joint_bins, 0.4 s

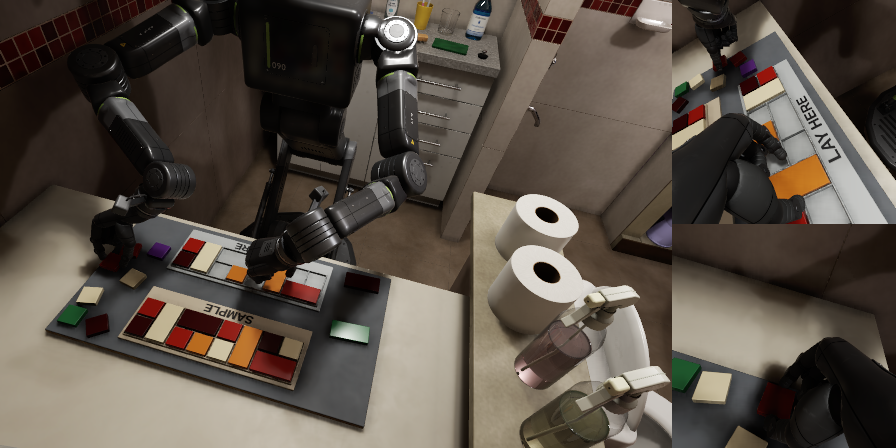R joints 80 26 -97 82 -136 101 -19, 585 -221 838, 42 -3 -91, -7 -100 0, 19, tips 15 23 125, 15 70 126, 7 44 69, -10 41 61, -21 41 55. L joints 59 17 -40 64 75 -97 -53, 519 105 850, -21 11 -97, -1 99 11, 27, tips 14 -19 124, 15 -77 125, 6 -44 67, -10 -42 59, -22 -41 54. Torso joints 275. Base. Camera 985 270 1515, -69 -8 -72, -23 97 11

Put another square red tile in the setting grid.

137 135 121 164 119 115 106 11 128 128 128 128 128 128 128 128 128 128 128 128 128 128 128 116 145 148 158 121 149 189 70 129 129 128 128 129 128 128 128 133 128 127 130 128 128 131 128 128 128 128
